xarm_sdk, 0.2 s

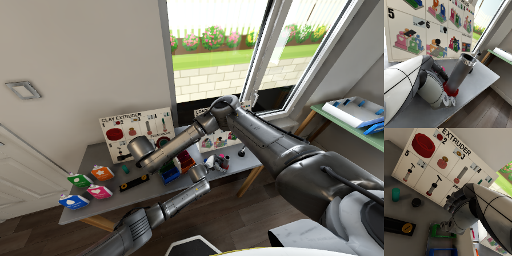R 569 117 159, -1 -1 -100, 100 1 -1, 32, tips 15 27 135, 25 75 135, 7 75 135, -11 43 72. L 501 -311 17, -21 -80 -57, -97 25 0, 26, tips 13 -19 134, 18 -75 135, 7 -48 68, -11 -47 60. Camera 137 -19 744, 70 -16 -69, -22 -98 0
right.set_servo_cartesian([569.2, 116.7, 158.9, -179.6, 0.3, 90.5])
right.set_gripper_position(261)
right.move_thumb(14.6, 26.6, 134.7)
right.move_index(25.3, 74.5, 135.1)
right.move_middle(6.8, 74.7, 135.2)
right.move_ring(-10.9, 43.5, 71.7)
left.set_servo_cartesian([501.1, -311.1, 16.9, -180.0, -55.4, -104.5])
left.set_gripper_position(213)
left.move_thumb(13.4, -19.3, 134.0)
left.move_index(17.8, -74.6, 135.5)
left.move_middle(7.0, -48.3, 67.5)
left.move_ring(-10.8, -47.0, 60.3)

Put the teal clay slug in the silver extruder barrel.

right.set_servo_cartesian([577.2, 171.6, 139.7, -180.2, -0.1, 92.8])
right.set_gripper_position(264)
right.move_thumb(14.7, 26.6, 134.7)
right.move_index(25.3, 74.7, 135.1)
right.move_middle(6.9, 75.1, 135.4)
right.move_ring(-10.9, 43.5, 71.8)
left.set_servo_cartesian([501.0, -311.0, 16.9, -180.0, -55.4, -104.5])
left.set_gripper_position(92)
left.move_thumb(11.4, -39.3, 130.0)
left.move_index(19.4, -54.3, 129.6)
left.move_middle(7.0, -48.4, 67.5)
left.move_ring(-10.8, -47.1, 60.3)
